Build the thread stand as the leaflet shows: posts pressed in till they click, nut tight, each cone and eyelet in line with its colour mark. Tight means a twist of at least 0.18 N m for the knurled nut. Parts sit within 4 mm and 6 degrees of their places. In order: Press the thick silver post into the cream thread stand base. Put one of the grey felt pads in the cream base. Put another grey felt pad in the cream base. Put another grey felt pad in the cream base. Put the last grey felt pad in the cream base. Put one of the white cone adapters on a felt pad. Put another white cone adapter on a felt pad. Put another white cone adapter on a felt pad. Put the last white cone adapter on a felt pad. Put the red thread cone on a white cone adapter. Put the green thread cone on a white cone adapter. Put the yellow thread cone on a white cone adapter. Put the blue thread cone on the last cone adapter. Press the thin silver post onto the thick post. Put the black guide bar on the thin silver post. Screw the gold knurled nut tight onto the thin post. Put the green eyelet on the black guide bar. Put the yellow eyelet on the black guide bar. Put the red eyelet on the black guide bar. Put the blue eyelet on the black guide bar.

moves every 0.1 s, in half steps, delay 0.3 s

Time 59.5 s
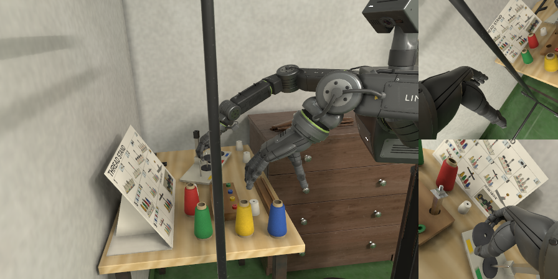C521 R488625529500600500404500473050t513507605i520569606m505570605r492534550l482534546e576561561 L528575378500600500597500477081t513510603i518411604m503411605r489410602l476412586e617535339

hold
hold
hold
hold
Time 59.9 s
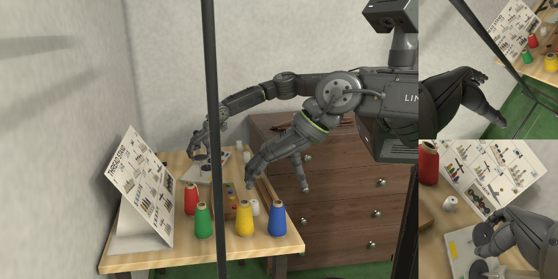C521 R481628533500600500403500474050t513507605i520569606m505570605r492534550l482534546e574565557 L528575378501600500597500476081t513510603i518411604m503411605r489410602l476412586e617535339

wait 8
R503500500
R502500499503500500500
R502504499
R500506500
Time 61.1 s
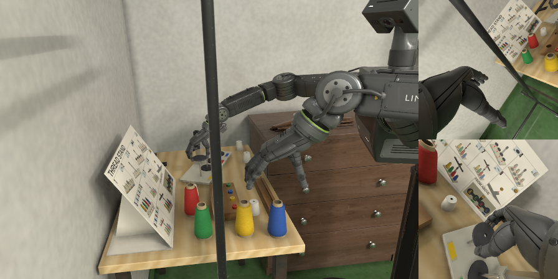C521 R481628533500600500403500474050t513507605i520569606m505570605r492534550l482534546e573565557 L528575378501600500597500476081t513510603i518411604m503411605r489410602l476412586e617535339

R501512502
R504518502
R504536502
R503554500
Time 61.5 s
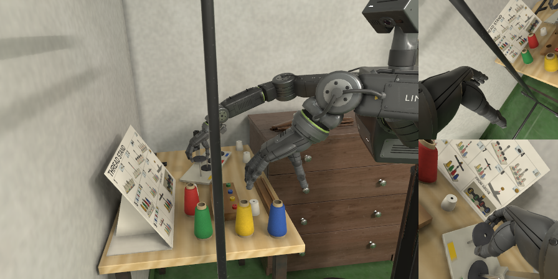C521 R481629533500600502403500474050t513507605i520569606m505570605r492534550l482534546e573565556 L528575378501600500597500477081t513510603i518411604m503410605r489410602l476412586e617535339

R503570500
R503576500
R503566500
R504550502t499506500i499497500m500498500r499501499e495528478
